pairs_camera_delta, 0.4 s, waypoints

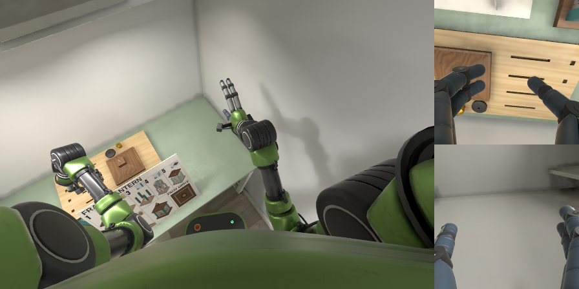R 32 -168 673, -38 -80 47, -3 -50 -87, 126, tips 0 -75 146, 12 74 147, -12 74 147. L -553 172 799, 2 43 90, -82 53 -24, 54, tips 0 36 145, 12 -35 147, -12 -35 146. Base. Head -8 64. Camera 977, 0 -44 -90

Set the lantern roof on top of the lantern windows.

R: position x=+0 y=+0 z=+0 rotation rx=+0.0 ry=+0.0 rz=+0.0 thumb thumb_x=+0 thumb_y=+0 thumb_z=+0 index index_x=+0 index_y=+0 index_z=+0 middle middle_x=+0 middle_y=+0 middle_z=+0 | L: position x=+54 y=-106 z=+97 rotation rx=-0.4 ry=-0.5 rz=+1.2 grip=+1 thumb thumb_x=+0 thumb_y=+0 thumb_z=+0 index index_x=+0 index_y=+0 index_z=+0 middle middle_x=+0 middle_y=-1 middle_z=+0 | base forward=+0 left=+0 turn_left=+0.0 | head pan=+0.0 tilt=-0.2
